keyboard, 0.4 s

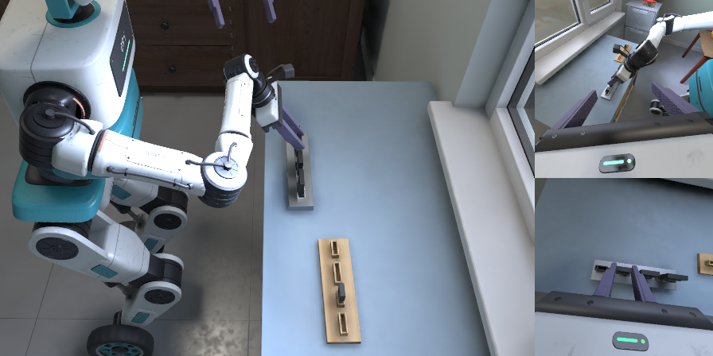R 77 988 944, 52 85 1, 1 0 -100, 35. L -51 761 1125, 26 58 -77, -87 -20 -45, 128. Camera 1072, 0 77 64, 100 0 0

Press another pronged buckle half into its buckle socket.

R> r3 w1 z15
